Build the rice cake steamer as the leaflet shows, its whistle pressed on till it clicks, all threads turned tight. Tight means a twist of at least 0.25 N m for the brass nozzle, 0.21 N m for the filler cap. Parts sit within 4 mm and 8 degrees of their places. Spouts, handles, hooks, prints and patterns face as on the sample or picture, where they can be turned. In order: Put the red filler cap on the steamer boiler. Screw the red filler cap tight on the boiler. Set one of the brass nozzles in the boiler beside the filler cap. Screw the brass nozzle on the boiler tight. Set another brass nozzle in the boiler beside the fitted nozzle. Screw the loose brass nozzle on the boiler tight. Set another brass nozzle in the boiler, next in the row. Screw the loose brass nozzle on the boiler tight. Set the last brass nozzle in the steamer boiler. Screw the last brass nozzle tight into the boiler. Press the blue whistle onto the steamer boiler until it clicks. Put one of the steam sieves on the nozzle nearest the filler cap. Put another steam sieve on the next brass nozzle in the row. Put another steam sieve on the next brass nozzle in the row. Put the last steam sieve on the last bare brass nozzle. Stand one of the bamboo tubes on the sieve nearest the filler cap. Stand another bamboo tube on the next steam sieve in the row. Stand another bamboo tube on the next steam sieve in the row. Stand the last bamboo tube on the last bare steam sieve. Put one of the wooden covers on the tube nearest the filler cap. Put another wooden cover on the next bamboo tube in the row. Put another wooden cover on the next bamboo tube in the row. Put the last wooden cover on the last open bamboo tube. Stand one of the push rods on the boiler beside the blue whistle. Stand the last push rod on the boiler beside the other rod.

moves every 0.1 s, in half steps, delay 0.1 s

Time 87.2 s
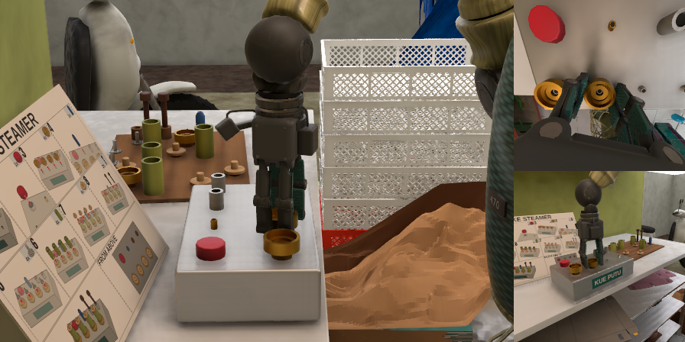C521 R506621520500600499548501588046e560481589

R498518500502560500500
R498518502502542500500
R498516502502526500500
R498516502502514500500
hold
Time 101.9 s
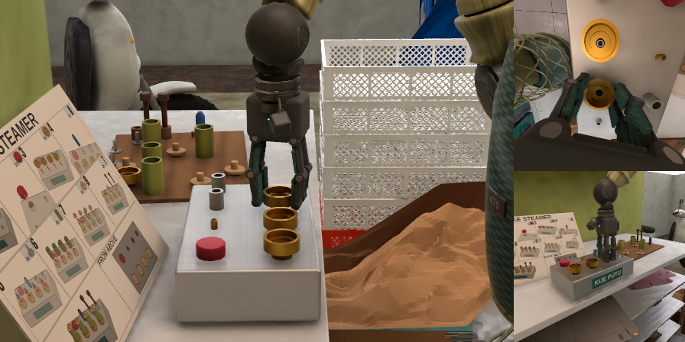C521 R506620538500600499412501548045e562479605

R500502500502614500500
R500502500502612500500
R500502500502612500500
R500502500502612500500
R500502500502604500500e553506406
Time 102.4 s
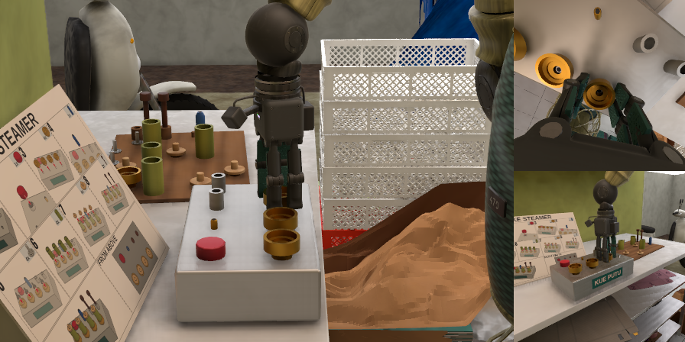C521 R506620538500600499499501600045e579476579

R500502500504596501500e535506438
R500502500504590501500e513504473
R500500500502588500500e505502487
R500500500502586500500e502502491
R500500500502566500500e496500501
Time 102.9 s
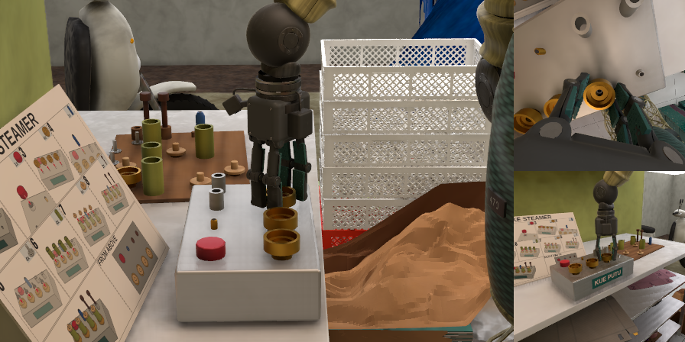C521 R506620538499600499577501564045e584477571

R500500500502542498510e493500505
R500500500502520498506
hold
hold
R502500500500496500500e492498512
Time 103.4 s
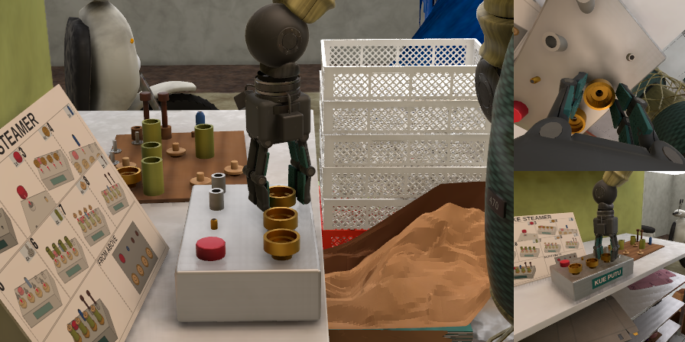C521 R506620538500600500591500540051e583477572

R502500500500474500500e470494553
R500500502500448500500
R498500502500420500500e451500581
R500500498500400500500
R500500498500392498500
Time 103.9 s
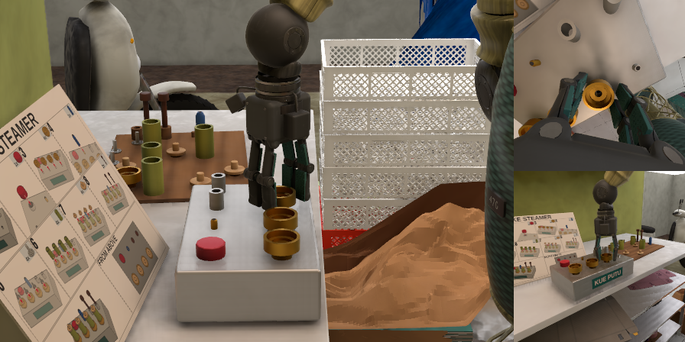C521 R506620538500600500563500577051e572477590

R500500500500392498500
R500500500498390498500e434524597
R502500500498390500500e432532597
R500500500500390500500
R500500498500392500500
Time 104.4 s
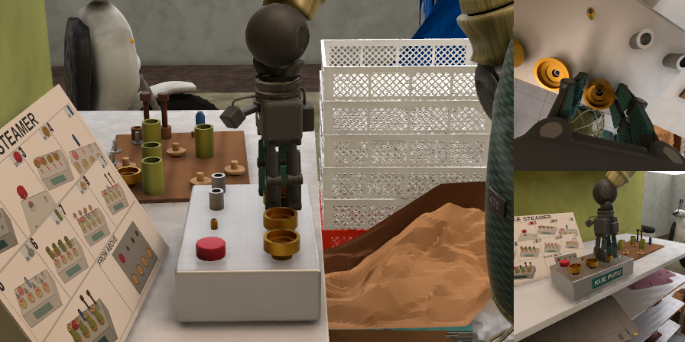C521 R506620538500600500466500594051e555483615

R500500498500392500500e432548579
R502500500500390498500
R500500500500390498500
R500500500500390500500e440560565
R502500498500390500500
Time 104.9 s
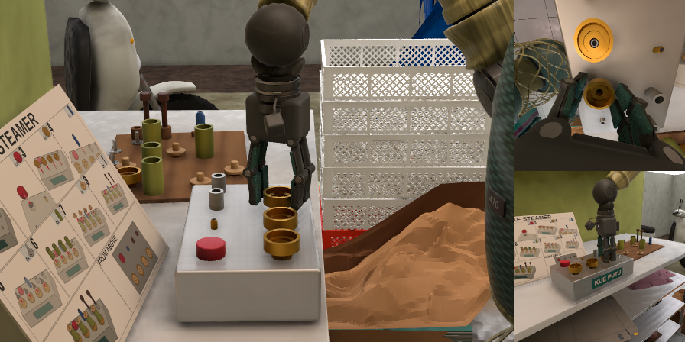C521 R506620538500600500402500519051e537498635

R500502500500392498500
R500502500500390498500e448564547
R500500498500396500500
R502500500500422500500e478530521
R502500498500454500486
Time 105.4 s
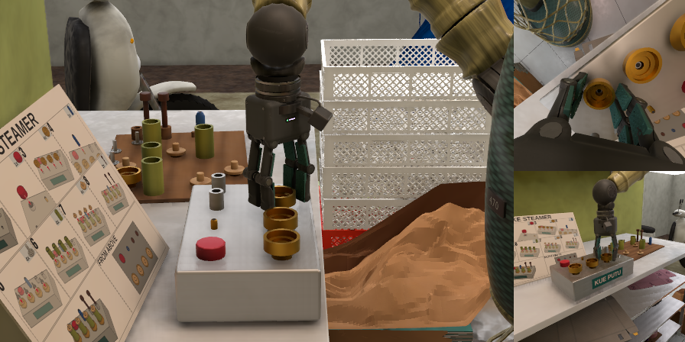C521 R506620538500600500430500428051e526512645

R502500498500478500500
hold
hold
hold
hold
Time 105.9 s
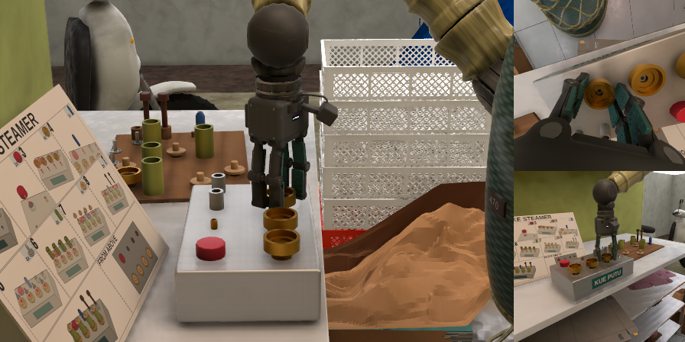C521 R506620538500600500442500419046e525512646

R500502500500526500500
R500502500500556500500
R500502498500584500500
R500502498500602500500
R502502500500610502500e553440449
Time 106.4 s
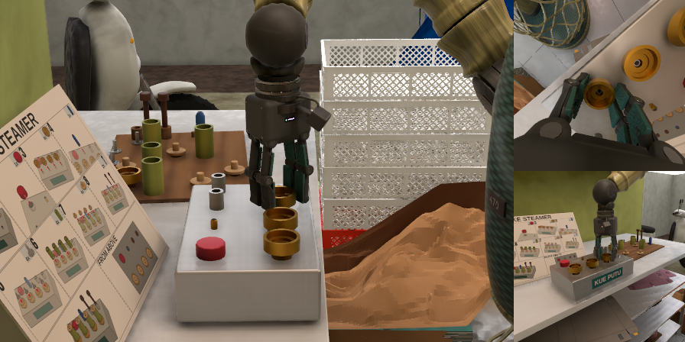C521 R506620538501600500407500464046e533503639

R502502500502612502500
R500502500502612500500
R500502500502612502500e563442426
R500502500502612502500
R500502500502612500500
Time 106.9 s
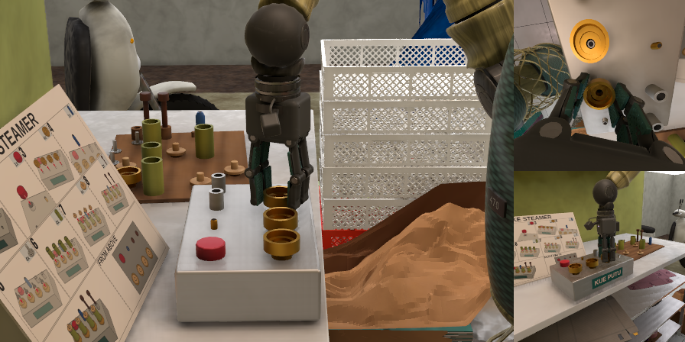C521 R506620538500600499429501571045e549488623

R502502500502612502500
R502504500502612502500e567460407
R500504500502614500500
R500504500502612500500
R500504500504610501500
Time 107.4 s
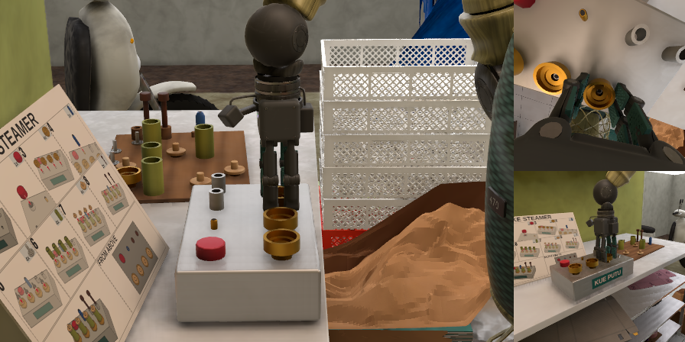C521 R506620538500600499526501597045e566478599

R500502500504612501500e565486395
R500502500504614501500
R500502500504606499500
R500500500504580499500e536502436
R500500500504546499510e512502477
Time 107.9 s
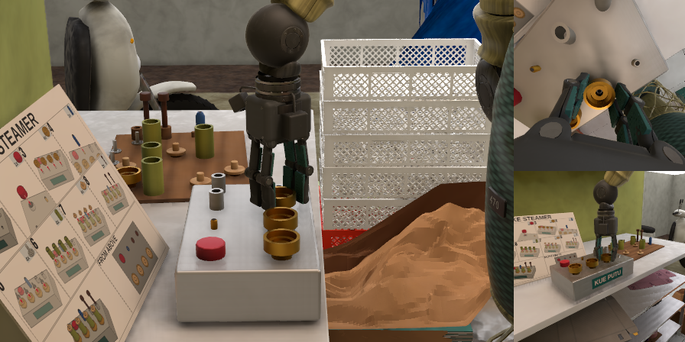C521 R506620538499600499589501545045e581476577

R500500500502522500506
hold
hold
R502500500500494500500
R500500502500474498500
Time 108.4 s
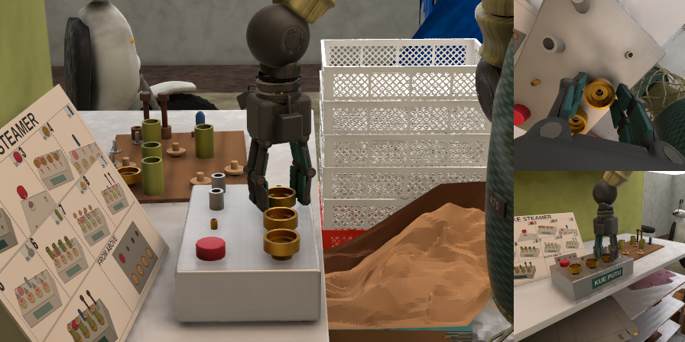C521 R506620538499600500593501537052e581476576

R500500500500448498500e467498549
R500502500500420500500
R500502500500400500500e444506587
R500498500500392500500
R498500500500390500500
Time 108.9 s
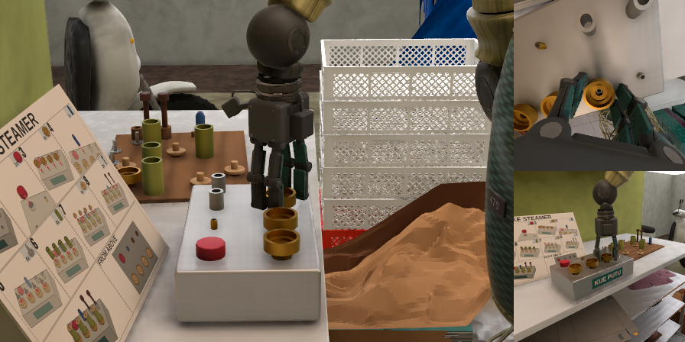C521 R506620538500600500542500591052e569477595

R500500500500390498500e433524593
R502500498500390498500
R500500500500390500500e431538591
R500500500500390500500
R500500498500390498500
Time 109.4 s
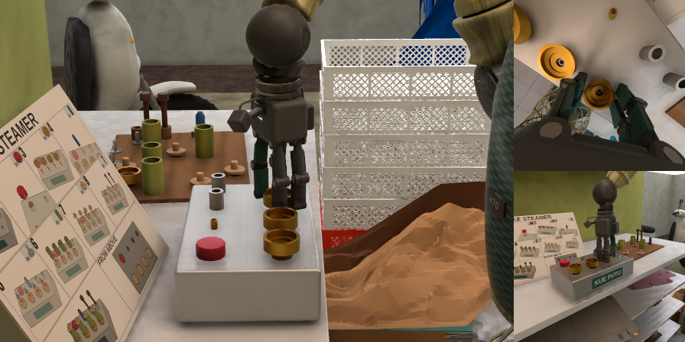C521 R506620538500600500443499582052e551486619

R500500498500390498500
R502500500500390498500e437556572
R502500500498390500500
R500502500498390500500e441562561
R500502498500390500500
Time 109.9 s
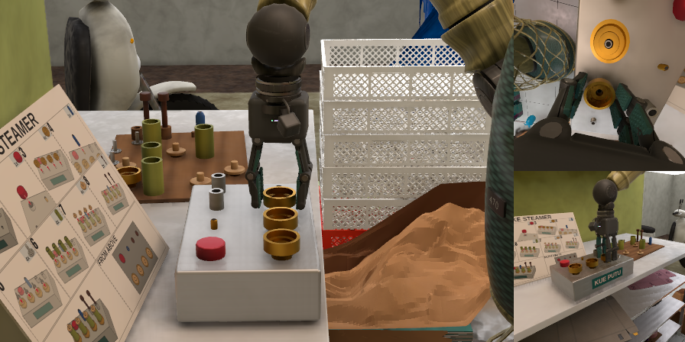C521 R506620538499600500400499493052e534501638

R500500498500392498500e448562545
R500500500500396498500
R500500500500422500500e469544529
R502500498500454500486
R502500498500480500500
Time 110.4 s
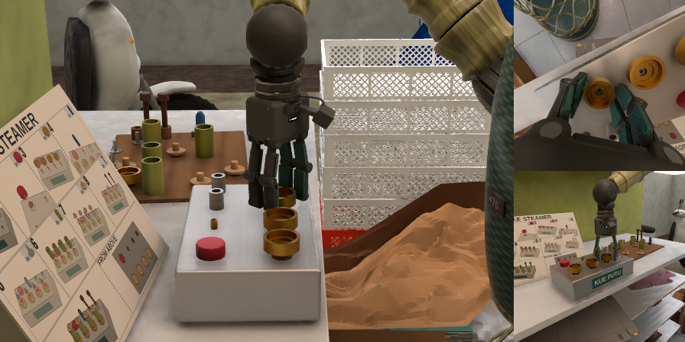C521 R506621538500600500435500424049e524514647

R502500500500494500500
hold
hold
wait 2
R500500498500526500500
R500502498500554500500
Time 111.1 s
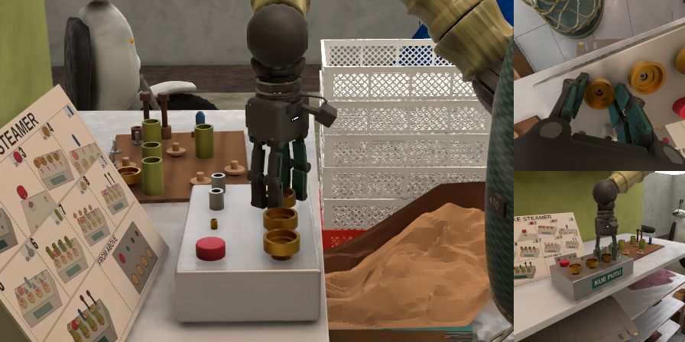C521 R506621538500600500436500423046e525513646

R502502498500580500500e529460472
R500502500500600500500
R500502500502610500500e546442454
R502502500502610502500
R502502500502610500500e555440438
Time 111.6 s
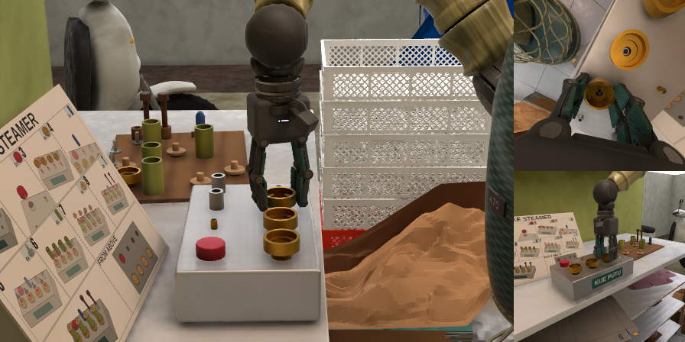C521 R506621538500600499400500498046e536499636

R502502500502610500500
R502502500502612500500e561444427
R502502500502612500500
R502502500502610500500e563454418
R502502500502610500500
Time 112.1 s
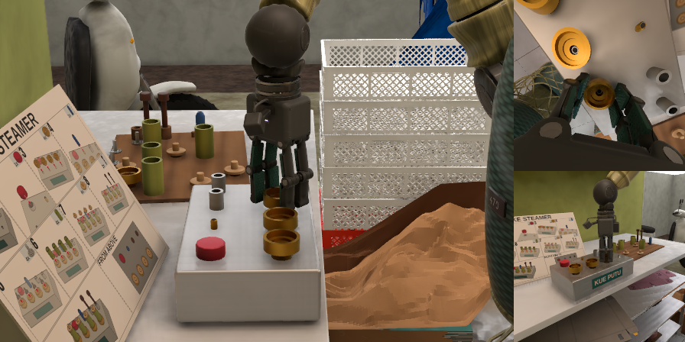C521 R506621538500600499446501584046e553485617

R502502500502610500500
R502502500502610500500e563470406
R502502500502610500500
R502502500502610500500
R502502500504610499500e562488400
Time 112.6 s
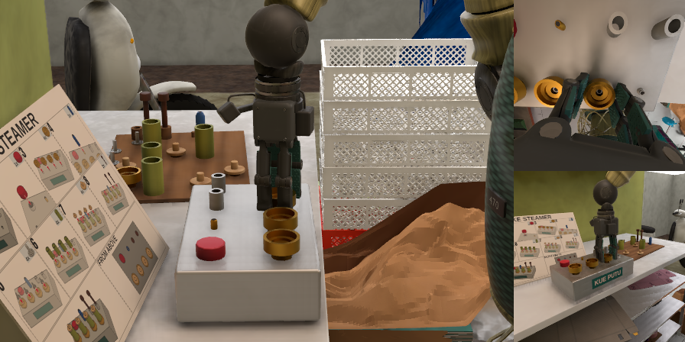C521 R506621538500600499545501589046e570477594

R500500500504606499500
R500500500504578499500
R500500500504546499510
R500500500502520500506
R500500500502506500500
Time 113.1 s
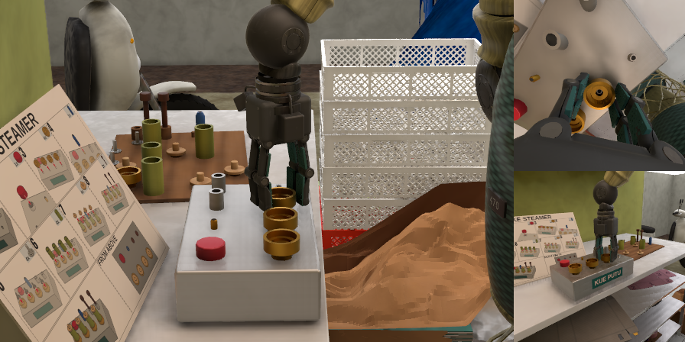C521 R506621538500600499593500538057e580476578

hold
R500500500502496500500
R500500500500474500500
R502500500500448500500e469498551
R500502502500420500500
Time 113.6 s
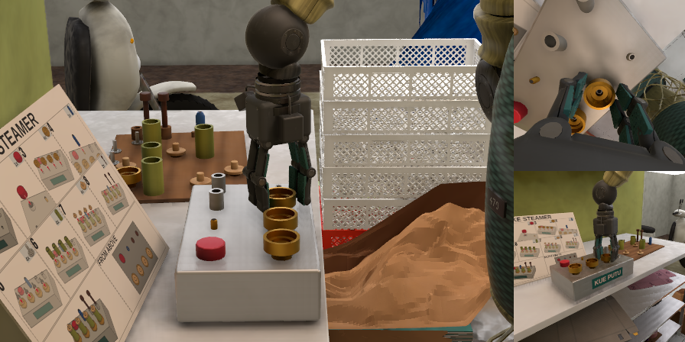C521 R506621538500600500587500549052e577476582

R500500500500400498500
R500500498500390498500
R500500500498388500500e436520596
R500500500500390500500
R500500500500392500500e434532591
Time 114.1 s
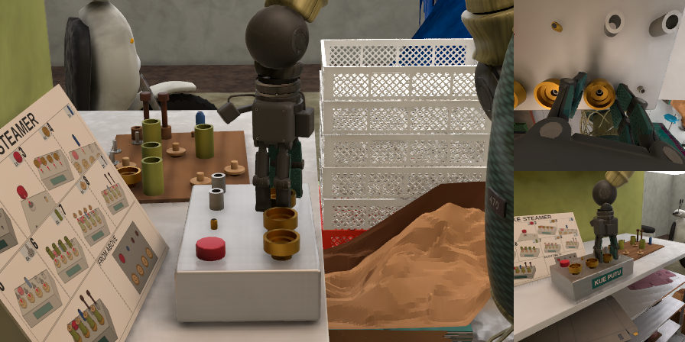C521 R506621538500600500510500600052e561480606

R500500498500392498500
R500500500500390498500
R500500500500392500500
R502500498500390500500e434554578
R502500498500390498500
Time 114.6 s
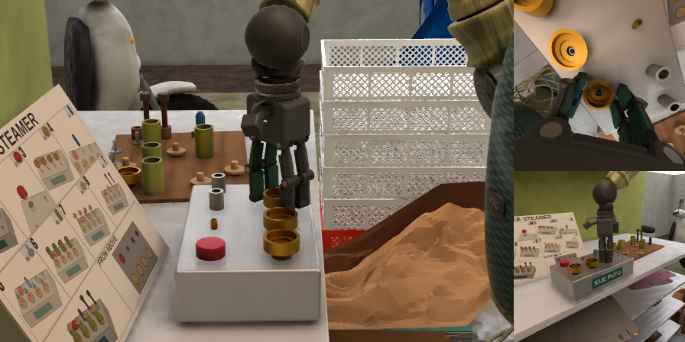C521 R506621538500600501420499560052e543492628

R498502500500390498500
R500500500500390498500
R502500498500390500500e446562556
R500500500498390500500
R500502500500396498500
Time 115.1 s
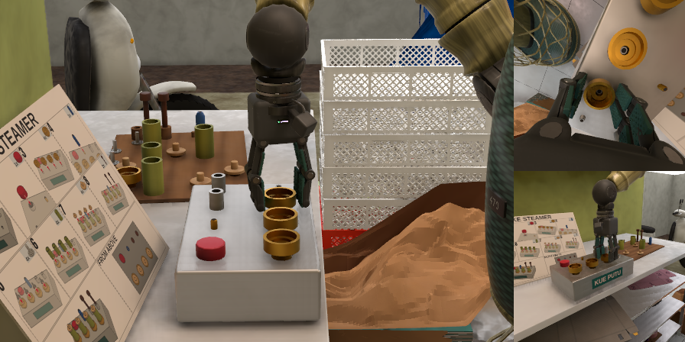C521 R506621538499600500408500462052e528509643

R502500500500422498500
R502500498500454500485e481528516
R502500500500480500500
R500500500500494500500
hold
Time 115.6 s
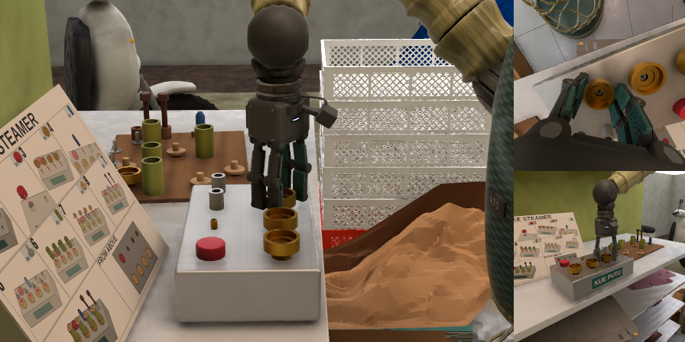C521 R506621538500600500438500421046e523515647

hold
hold
R500500500500526500500
R500502498500558500500
R500502498500586500500e533454469
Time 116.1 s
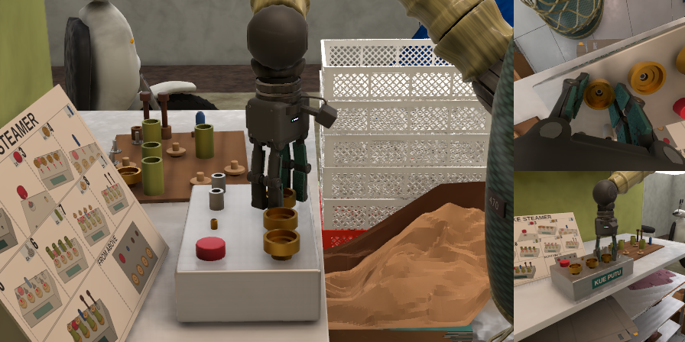C521 R506621538500600500429500430046e526512645

R500502498500606500500
R500502500502616502500e549438451
R502502500502616502500
R502502500502618500500
R502504500502618500500e563436426
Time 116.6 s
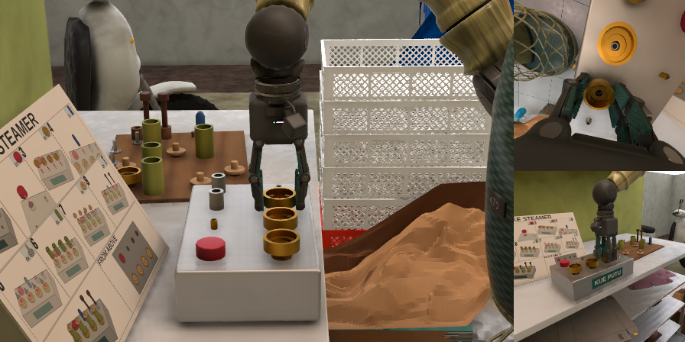C521 R506621538500600500403500522046e539496632

R502506500502618502500
R502508500502616502500e565446416
R502508500502616500500
R502510500502616500500
R502512500502616500500
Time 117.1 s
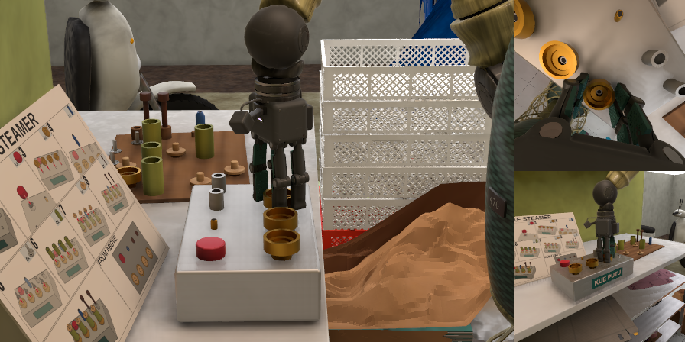C521 R506621538500600499476501597046e557482611

R502514500502614502500e561472396
R502514500504598501500
R502516498504580499500
R502516498502558500500
R502516498502540500500
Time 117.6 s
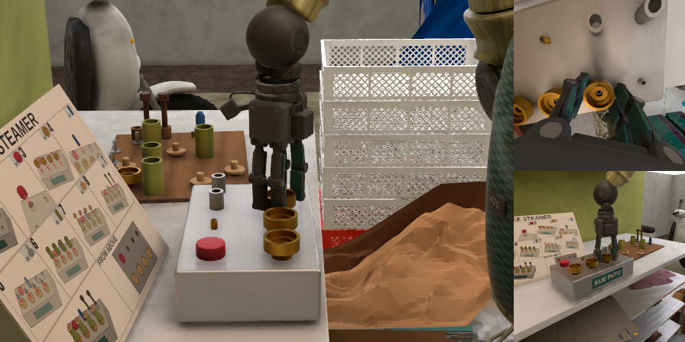C521 R506621538500600499561501580046e571477591

R502516498502524500500
R502516498500514500500
R502514498
hold
hold
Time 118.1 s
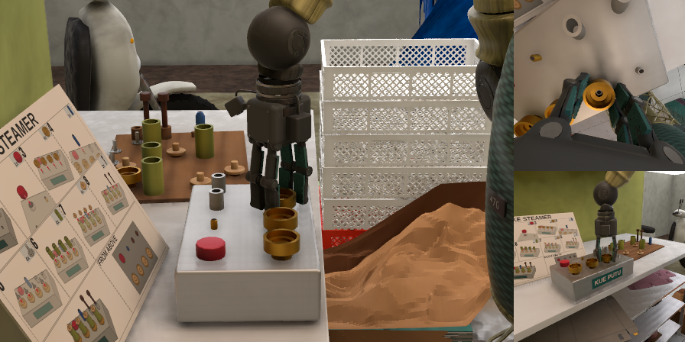C521 R506621538499600499573501568045e573477588

R502514498502506498500
R502516498502514498500
R502516500502514498500
R500514500502510498500
R500512500500504498490
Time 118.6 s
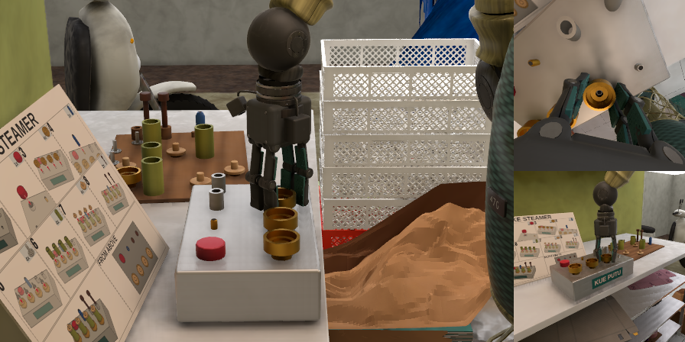C521 R506622538499600500578500562045e574477585

R502512500500502500500
hold
hold
hold
hold
R500514500500510500500
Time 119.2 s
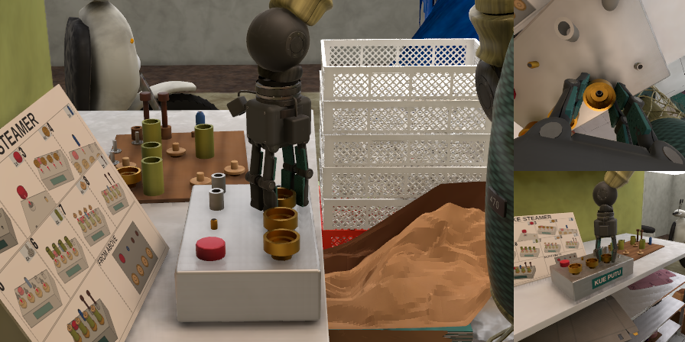C521 R506622538500600500579500561044e574477585

R500516500500518500500
R500516500500518500500
R500514500500512498500
hold
hold
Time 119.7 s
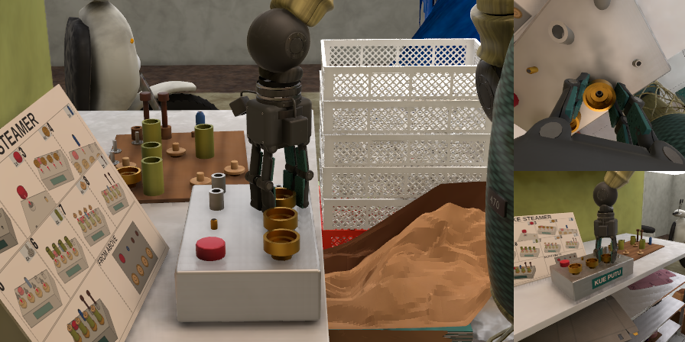C521 R506622538500600500584500554044e575477583

R502506500
R502502500502504500510
R502500500502504500508
hold
hold
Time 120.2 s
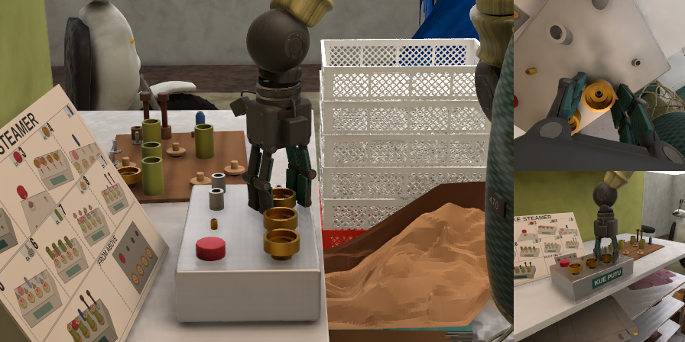C521 R506622538500600500585500553052e576477582

hold
hold
R500490498e500498512
R500476500e510494518
R500460502500498500500
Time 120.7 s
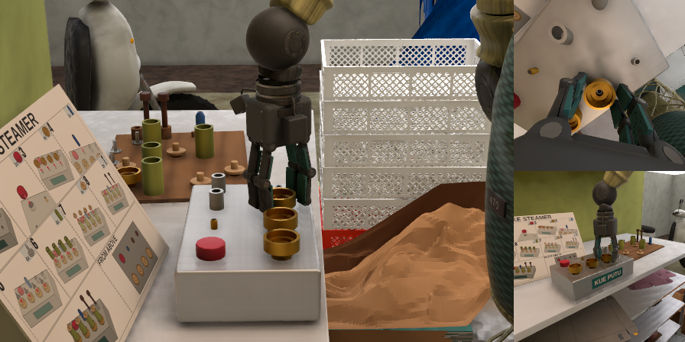C521 R506620538500600500585500552053e577476583

R496448503500492500500
R486460513500466500500
R472482532500438498500
R450496555500414498500
R433500573500398498500e411532644
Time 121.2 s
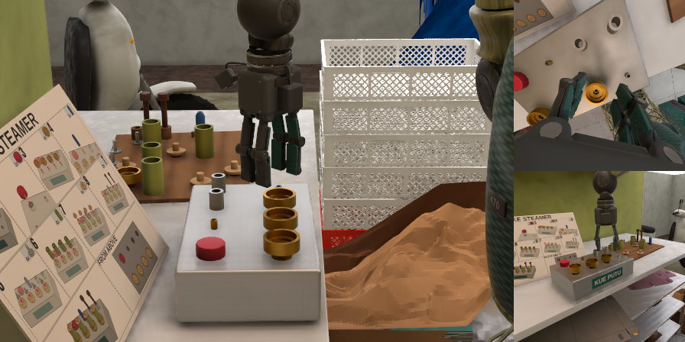C521 R500611545500600500556500583053e572476601

R423500583498390500500e408546661
R418500590498390500500e416558660
R420500587500392500500e426568649
R421500585500392502500e434576640
R421502585500394502500e444580627
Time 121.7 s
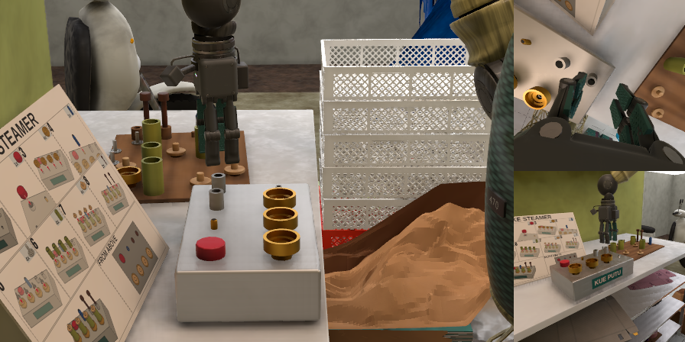C521 R477611571500600499450501587053e550492643

R425502582500396502500e453584613
R428504578502400502500e459584600
R431508575502404502500
R431512575500406500500
R431518575500408500500
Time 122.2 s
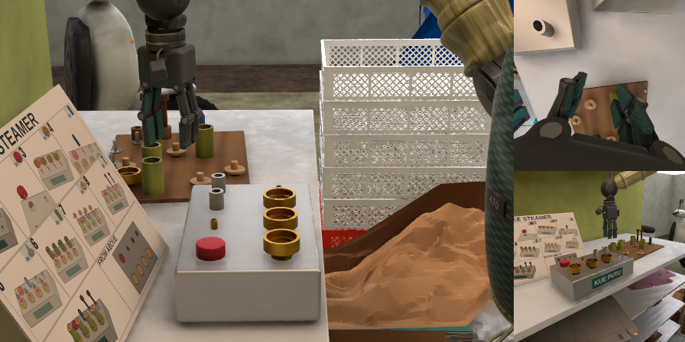C521 R459613590500600500402500521053e540515670

R433522571500410500500e472574555
R436524568500408502500e475572548
R438524565500408502500e478566541
R448526557500412502500e480558533
R462526542500420502500e482548524
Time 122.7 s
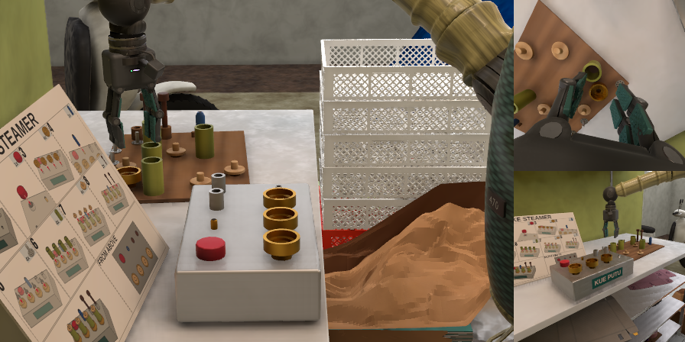C521 R442620609500600500419500442053e533533682

R476522523500446502500e489532515
R491516508500476502500
R500508498500492500503
R502504498
hold
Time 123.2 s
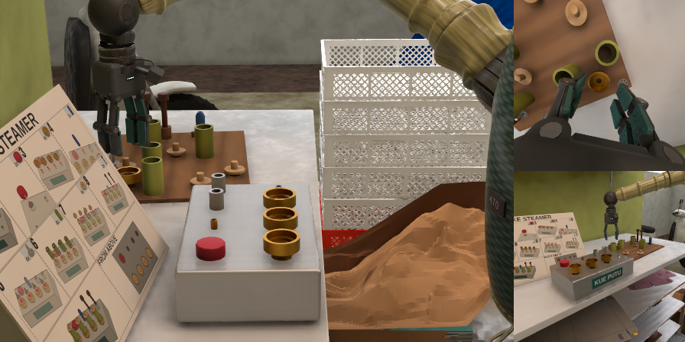C521 R439624612500600500437500422056e531538684

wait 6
R502498498
hold
hold
R500512498
R500528498
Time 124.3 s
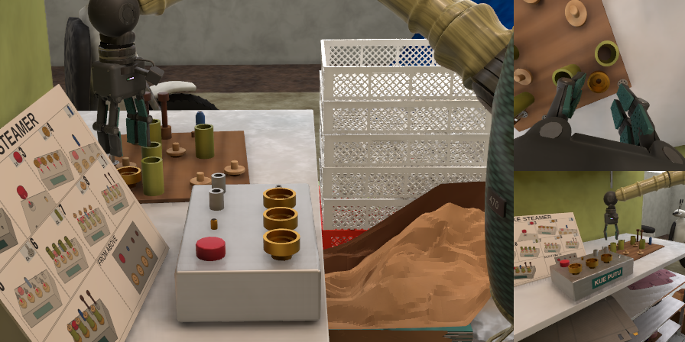C521 R439624612500600500437500423056e531538684

R502538500
R502542500
R502538500
R500532500e492514502
R500522500e495512503
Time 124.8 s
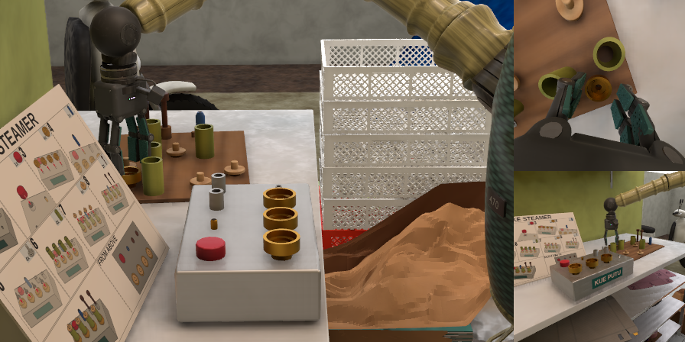C521 R439634612500600500437500423056e529541684

R500512500e496506501
R502504498e498502500
R502500498e500502500
hold
R500498500500500500482
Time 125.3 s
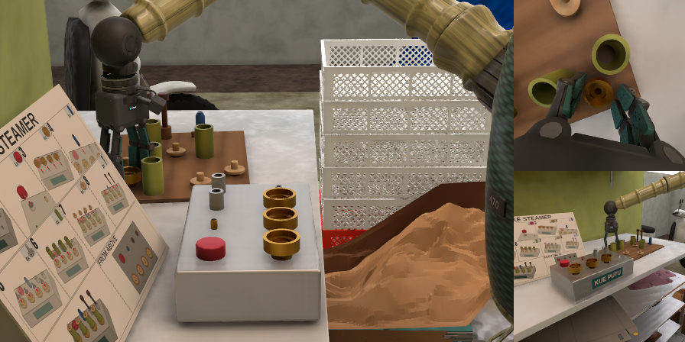C521 R439637612500600500437500423056e528542684

hold
hold
hold
hold
hold
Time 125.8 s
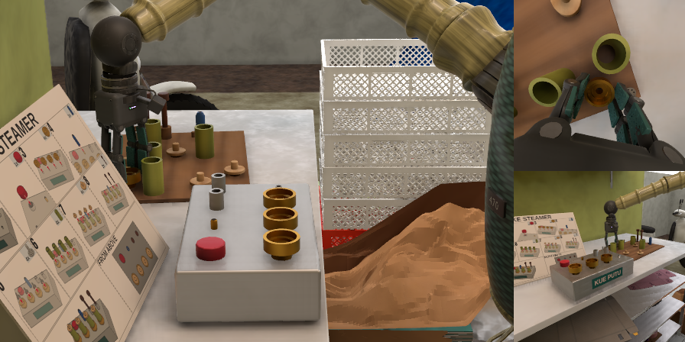C521 R439637612500600500437500423045e528542684

R500490498502500500490
R502474498
R502444498
R505414497e521476504
R518400486500496500500
R533402471500488500500
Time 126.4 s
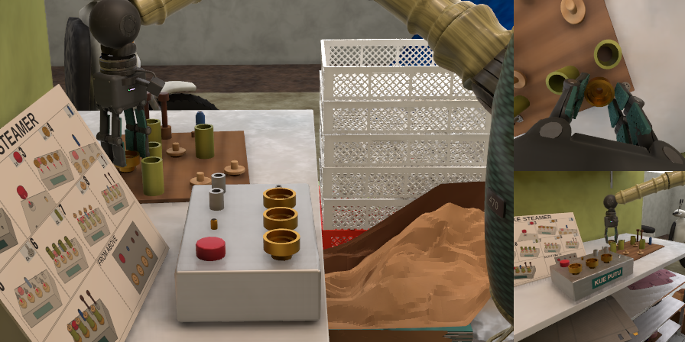C521 R440623612500600500437500422045e533536684

R558424452500478500500
R577450436500466500500e521478502
R587476427500450500500e513490504
R591492425500438498500e504496501
R595502422500424498500e498502498
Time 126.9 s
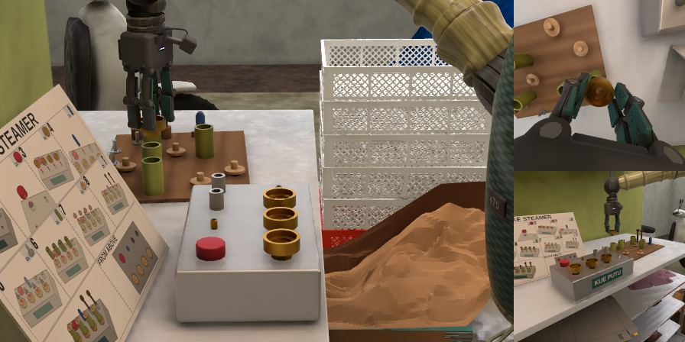C521 R458608596499600500465500406045e538531685

R595502422500416498500e493504495
R595504422500414498500e488504490
R593504422500414498500e483500485
R593506422499420496500e479496478
R593506422499430496500e478492472
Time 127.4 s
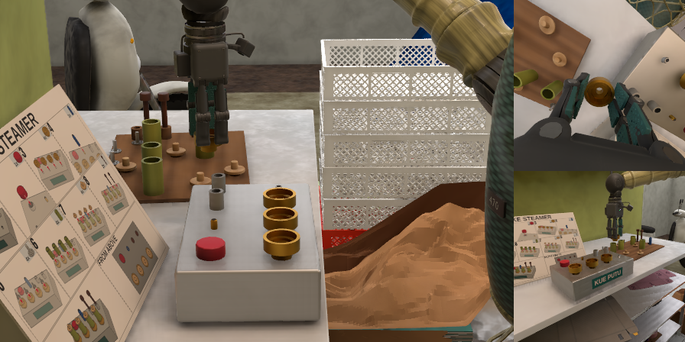C521 R484609576499600501540501408045e535530681

R591508423498444498500e476488464
R586506428498458498500e480482461
R567504446500472498500e483484465
R546504462500482498500
R524504479
